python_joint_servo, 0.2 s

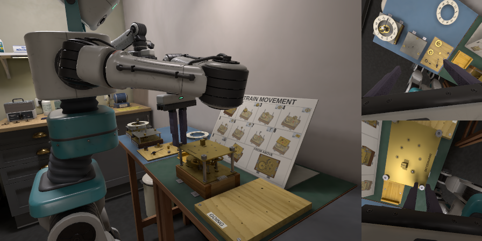R joints 73 46 -73 133 85 -102 166, 321 -161 134, 0 0 -100, -99 -14 0, 22. L joints 118 57 -87 117 -63 106 -78, 353 239 317, 0 0 -100, 61 -79 0, 128. Torso joints 390. Base. Camera 1 -772 357, 46 86 -21, 87 -49 -7
right.servo_j([1.279, 0.805, -1.268, 2.314, 1.479, -1.772, 2.897])
right.gripper.move(0.022)
left.servo_j([2.064, 0.990, -1.515, 2.044, -1.106, 1.852, -1.361])
left.gripper.move(0.128)
torso.move(0.390)
base.move(0.000, 0.000, 0.000)

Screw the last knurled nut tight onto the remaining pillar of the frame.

right.servo_j([1.282, 0.806, -1.272, 2.314, 1.480, -1.768, 2.596])
